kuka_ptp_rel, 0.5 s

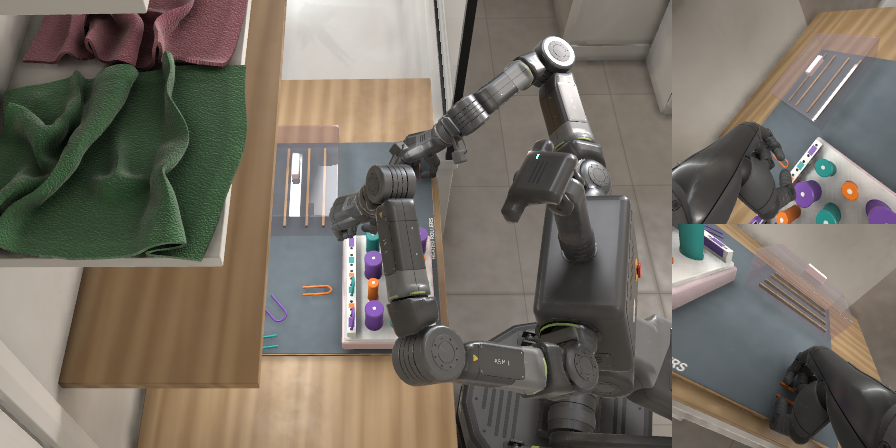R joints 137 71 -96 131 -97 73 -126, 478 -227 854, -1 7 -100, 98 18 0, 10, tips 17 28 106, 18 61 107, 6 44 72, -10 41 63, -21 39 57. L joints 144 23 -85 83 99 -97 58, 546 55 1019, -19 0 -98, -98 8 19, 5, tips 17 -33 106, 18 -61 108, 6 -44 72, -10 -41 64, -22 -40 58. Torso joints 85. Base. Camera 345 879 2328, 16 -53 -83, -97 -24 -3

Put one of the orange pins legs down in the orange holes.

R: PTP_REL {A1 2.75, A2 -2.61, A3 2.71, A4 -1.77, A5 2.86, A6 3.65, A7 -1.59}
R: GRIP(0.0)
R: SET_thumb({thumb_x 0.4, thumb_y 3.3, thumb_z -0.4})
R: SET_index({index_x 0.6, index_y -3.5, index_z 0.0})
R: SET_middle({middle_x 0.1, middle_y 0.1, middle_z -4.4})
R: SET_ring({ring_x 0.1, ring_y -0.1, ring_z -3.9})
R: SET_little({little_x 0.1, little_y 0.1, little_z -3.6})
L: PTP_REL {A1 -0.45, A2 -18.39, A3 6.19, A4 -24.49, A5 2.44, A6 -0.84, A7 -22.65}
L: GRIP(5.8)
L: SET_thumb({thumb_x 0.9, thumb_y 1.1, thumb_z 0.0})
L: SET_middle({middle_x -0.3, middle_y 0.6, middle_z 1.0})
L: SET_ring({ring_x 0.0, ring_y 0.3, ring_z 2.1})
